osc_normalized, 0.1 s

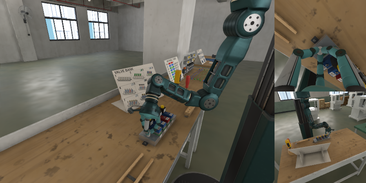R 394 180 59, 2 2 -100, 1 -100 -2, 8, tips 0 -12 150, 10 6 150, -12 7 151. Base. Camera 259 717 493, 31 -87 -38, -94 -34 1

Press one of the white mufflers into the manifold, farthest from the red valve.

[0.000, 0.000, 0.006, 0.000, 0.000, 0.000, 1.00, 0.000, -0.069, 0.031, 0.075, 0.050, 0.050, -0.088, 0.056, 0.050, 0.000, 0.000, 0.000]
